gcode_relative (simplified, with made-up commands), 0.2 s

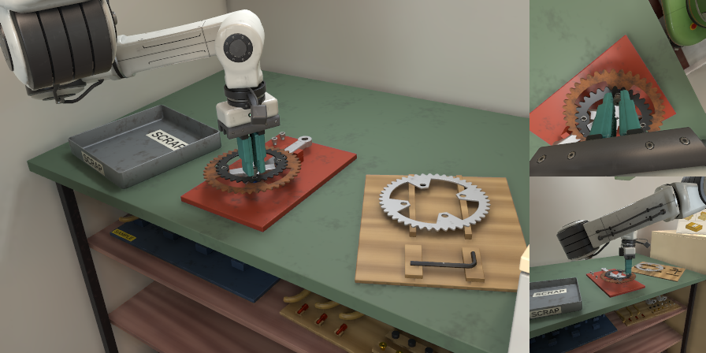R 640 104 83, 0 0 -100, -98 20 0, 11. Base. Camera 131 -680 575, 49 72 -48, 80 -60 -9

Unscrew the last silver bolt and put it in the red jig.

G91 G1 X3.5 Y4.0 Z13.6 A0.0 B0.0 C-4.5 S0.3
